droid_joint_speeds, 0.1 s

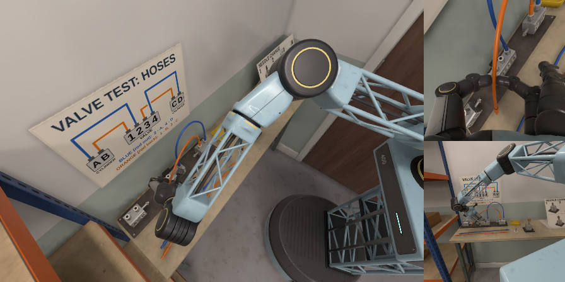R joints 5 72 51 86 74 -85 78, 862 168 135, 46 -59 -67, -88 -21 -42, 4, tips 0 -16 158, 30 99 175, 0 11 160, -30 102 173. Torso joints 619. Camera 624 401 831, 16 -55 -82, -96 -30 1

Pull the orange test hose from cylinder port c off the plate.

[0.16, -0.22, -0.03, 0.69, -0.26, 0.18, 0.01, 1.00, 0.000, 0.000, 0.000, 0.000, 0.000, 0.000, 0.000, 0.000, 0.000, 0.000, -0.018, 0.016, 0.000]
